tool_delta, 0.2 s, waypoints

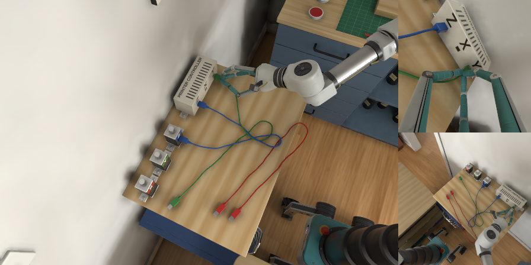R 21 889 569, -77 52 37, 14 -43 89, 2, tips 0 -10 199, 2 1 197, -9 3 199. Camera 931, -6 92 38, 100 7 0

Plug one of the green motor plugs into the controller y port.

R507511510499499500498t500502499i501501500m505499499
